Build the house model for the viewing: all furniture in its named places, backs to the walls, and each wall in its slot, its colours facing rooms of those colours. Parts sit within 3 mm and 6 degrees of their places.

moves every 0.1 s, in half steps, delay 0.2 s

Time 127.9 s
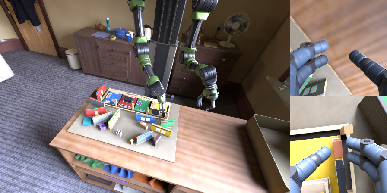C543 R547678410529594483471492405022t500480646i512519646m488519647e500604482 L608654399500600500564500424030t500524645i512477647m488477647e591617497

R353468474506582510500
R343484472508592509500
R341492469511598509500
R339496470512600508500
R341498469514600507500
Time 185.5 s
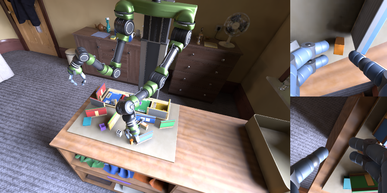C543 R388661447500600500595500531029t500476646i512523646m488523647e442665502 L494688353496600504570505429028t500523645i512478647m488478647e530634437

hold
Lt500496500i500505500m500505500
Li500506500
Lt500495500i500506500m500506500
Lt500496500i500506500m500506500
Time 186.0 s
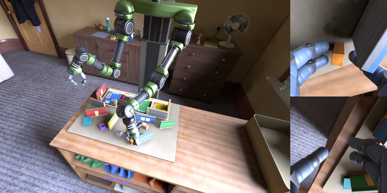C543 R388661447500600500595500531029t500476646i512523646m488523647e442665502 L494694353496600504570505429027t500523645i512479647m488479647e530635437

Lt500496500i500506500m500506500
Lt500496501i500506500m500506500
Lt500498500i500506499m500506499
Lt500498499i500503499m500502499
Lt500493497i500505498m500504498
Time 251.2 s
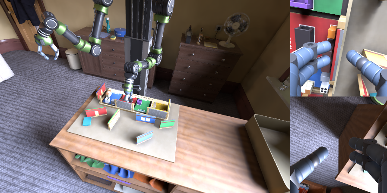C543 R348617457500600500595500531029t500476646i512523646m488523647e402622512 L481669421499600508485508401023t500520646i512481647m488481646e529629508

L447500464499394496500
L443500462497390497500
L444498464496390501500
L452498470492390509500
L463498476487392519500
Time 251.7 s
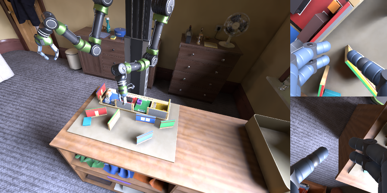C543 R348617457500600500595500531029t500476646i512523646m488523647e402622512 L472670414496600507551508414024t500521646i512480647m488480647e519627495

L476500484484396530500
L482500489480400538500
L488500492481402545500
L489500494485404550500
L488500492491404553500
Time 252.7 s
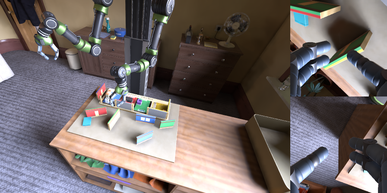C543 R348617457500600500595500531029t500476646i512523646m488523647e402622512 L461670408463587467585546524024t500521646i512480647m488480647e517626491

L454500468541406541500
L447500464546406537500
L447500464550406530500
L449500465554408522500
L453500467558414508500
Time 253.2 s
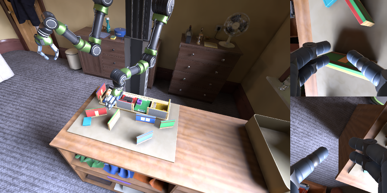C543 R348617457500600500595500531029t500476646i512523646m488523647e402622512 L452671401462583460527552581024t500521646i512480647m488480647e514624485

L459500472563422496500
L469500477560438487500
L478500484554454482500
L491500492535474485500
hold
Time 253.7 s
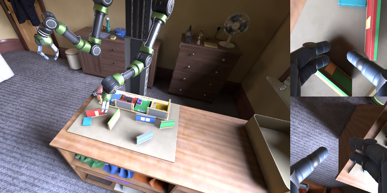C543 R348617457500600500595500531029t500476646i512523646m488523647e402622512 L444672396477594476478519596024t500521646i512480647m488480647e505614467

hold
hold
L503498503500500500500
L501498502
hold
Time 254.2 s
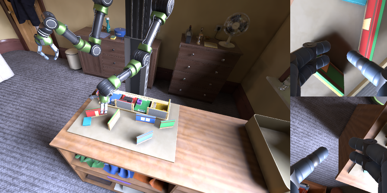C543 R348617457500600500595500531029t500476646i512523646m488523647e402622512 L443672395486598489468506595024t500521646i512480647m488480647e500607459

B500496500
B500485500
B501470500
B501458500
B501452500
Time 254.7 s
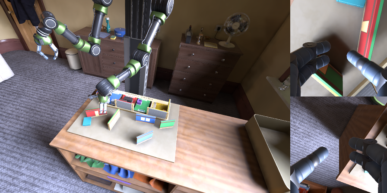C543 R346616457499600500595501531029t500476646i512523646m488523647e400622513 L440672395485598489468506595024t500521646i512480647m488480647e498607459

B500453500
B501462500
B500478500
hold
hold
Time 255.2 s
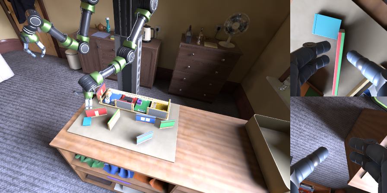C543 R321618464501600499595499531029t500476646i512523646m488523647e379622518 L416672402487598489468506595024t500521646i512480647m488480647e476607465

hold
hold
hold
hold
hold
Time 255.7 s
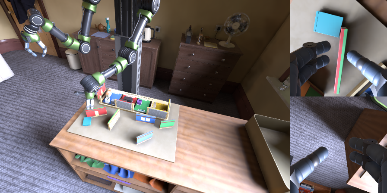C543 R325617463500600500595500532029t500476646i512523646m488523647e378622519 L419672401485598489468506594024t500521646i512480647m488480647e475607466

hold
hold
hold
hold
hold
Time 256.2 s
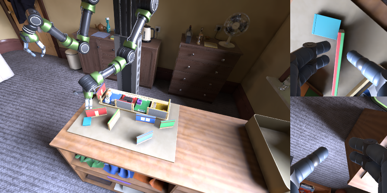C543 R323617464500600500595500531029t500476646i512523646m488523647e377622519 L417672402486598489468506595024t500521646i512480647m488480647e475607466

hold
L503524503
L503548503
L504566505
L503562503
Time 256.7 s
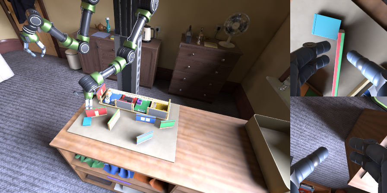C543 R323617464500600500595500531029t500476646i512523646m488523647e377622519 L417674402486598489468506595024t500521646i512480647m488480647e475607466

L503544503
hold
hold
Lt500496500i500504500m500505500
Lt500495500i500505500m500506500
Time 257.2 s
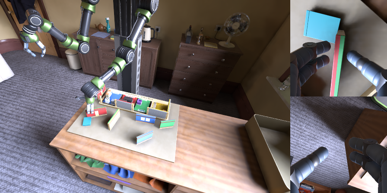C543 R323617464500600500595500531029t500476646i512523646m488523647e377622519 L417684402486598489468506595024t500521646i512480647m488480647e474605464

Lt500495500i500505500
Lt500495500i500505500m500506500
Lt500495500i500505500m500506500
Lt500495500i500505500m500506500
Lt500499500i500505500m500501500
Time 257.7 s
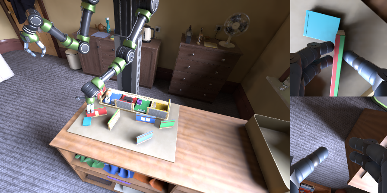C543 R323617464500600500595500531029t500476646i512523646m488523647e377622519 L417684402486598489468506595012t500515646i512486647m488486647e474605464

Lt500496498i500502499m500503498
Lt500492496i500505497m500506497
Lt500488495i500507496m500509496
L503496500
L503486500i500508497
L501476502m500509497
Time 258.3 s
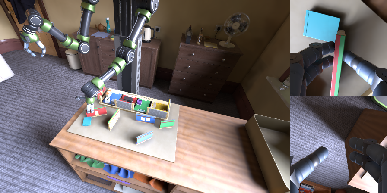C543 R323617464500600500595500531029t500476646i512523646m488523647e377622519 L417684402486598489468506595008t500513645i512488646m488488647e474605464

L501464502
L503460503
L501468502
L501480502
hold
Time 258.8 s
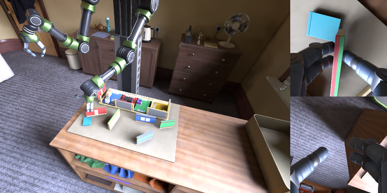C543 R323617464500600500595500531029t500476646i512523646m488523647e377622519 L417679402486598489468506595007t500512645i512488646m488488647e474606465

hold
hold
L504496502
R503488503e499488498 L504486502e499486496
R503470503e499472498 L504470502e499468496
R503450503e499454496 L501452502e499452496
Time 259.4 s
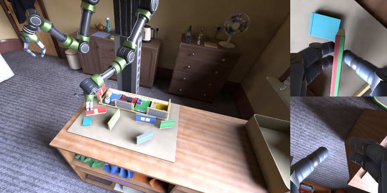C543 R323617464500600500595500531029t500476646i512523646m488523647e377622519 L417677402486598489468506595007t500512645i512488646m488488647e474606465

R504440502e498444494 L503440503e499444496
R504438502e499442496 L503438503e499440496
R503448500e500444500 L503448503e498440494
R501466502e501462502 L501466502e496454493
hold
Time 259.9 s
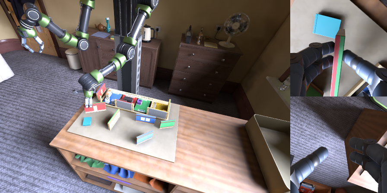C543 R323609464500600500595500531029t500476646i512523646m488523647e377614519 L417668402486598489468506595007t500512645i512488646m488488647e475599465

hold
hold
L507486508493500504500
L510476515482502510500
L519464528469502519500
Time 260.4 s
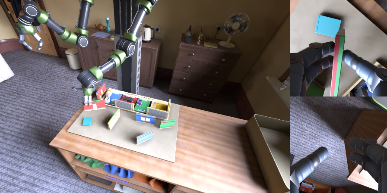C543 R323605464500600500595500531029t500476646i512523646m488523647e377609519 L417665402486598489468506595007t500512645i512488646m488488647e474594465

L527454540456504525500
L549444556446516526500
L576438575439532521500
L603448588437550507500
L622468595440564492500
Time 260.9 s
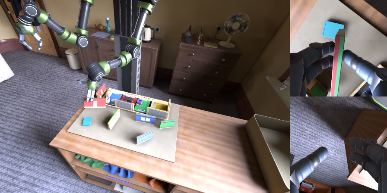C543 R323605464500600500595500531029t500476646i512523646m488523647e377609519 L421658407474591469469522592007t500512645i512488646m488488647e485607482

L632492594444574475500
L634508590449580462500
L632518584455584452500t500490496m500510496
L629520581460584445500
L627518575469584440500
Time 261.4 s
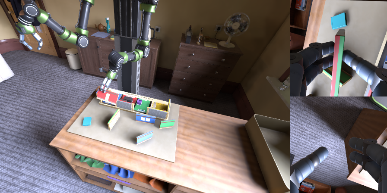C543 R323604464500600500595500531029t500476646i512523646m488523647e377609519 L443652424459576449509559580007t500512645i512488646m488488647e503616513

L626514571476584436500
L623508565485586434500
L622502561492586433500
L622498561500588433500
L623494560509588434500
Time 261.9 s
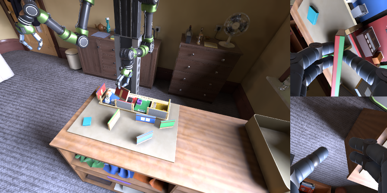C543 R323605464500600500595500531029t500476646i512523646m488523647e377609519 L468655439461581456571557542007t500512645i512488646m488488647e513615533

L620510555520586438500
L612534546529582442500
L585570527539566453500
L548602503543542468500
L518606484543520479500
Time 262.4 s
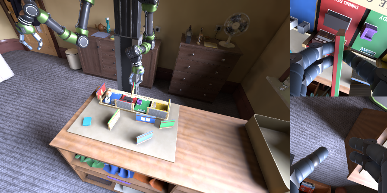C543 R323605464500600500595500531029t500476646i512523646m488523647e377609519 L490656449477595477597522496007t500512645i512488646m488488647e515613543

L502594477538506486500
L497562481528500489500
L498532491
hold
hold
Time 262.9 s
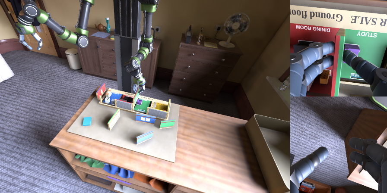C543 R323605463500600500595500531029t500476646i512523646m488523647e377609519 L498675449495599511597508476007t500512645i512488646m488488647e510616530

hold
hold
L500506497500502503500
L499512493
L499514496
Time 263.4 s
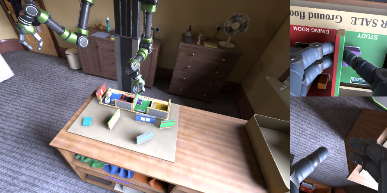C543 R323604464500600500595500531029t500476646i512523646m488523647e377609519 L498677449496599514597507477007t500512645i512488646m488488647e509616528

L500512497
L500510500
R503498503 L500510500
L501512502
L501514502
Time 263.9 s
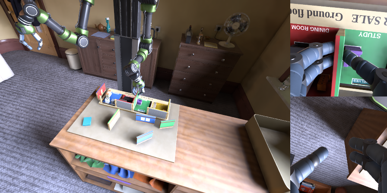C543 R323605464500600500595500531029t500476646i512523646m488523647e377609519 L498679448495599514597508476007t500512645i512488646m488488647e509616527

hold
L501506502
hold
hold
hold
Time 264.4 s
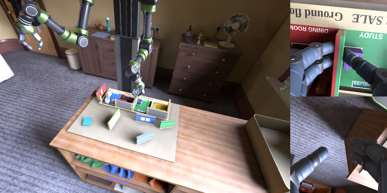C543 R323605464500600500595500531029t500476646i512523646m488523647e377609519 L498682448495599514597508476007t500512645i512488646m488488647e509616527

Lt500495498i500504499m500505498
Lt500499500i500501500m500501500
Lt500502500i500498500m500498500
Lt500503500i500497500m500497500
Lt500504500i500496500m500496500
Lt500504500i500496500m500495500
hold
Lt500502500m500498499
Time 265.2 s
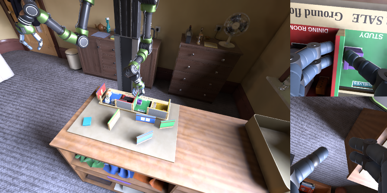C543 R323605464500600500595500531029t500476646i512523646m488523647e377609519 L498682448495599514597508476015t500516645i512484647m488485647e509616527

hold
hold
L501488502494502502500
L501464504480502507500
L494434500468492512500t500508500i500491500m500492500
L481404493462476517500t500517500i500483500m500483500
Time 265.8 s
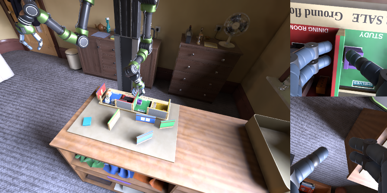C543 R323605464500600500595500531029t500476646i512523646m488523647e377609519 L498681448495599512597508476020t500519646i512482647m488482646e509616528

L459400477464454526500t500518500i500482500m500482500
L433420460469434538500
L415450444477418549500
L405474437487412559500
L405488437497410564500
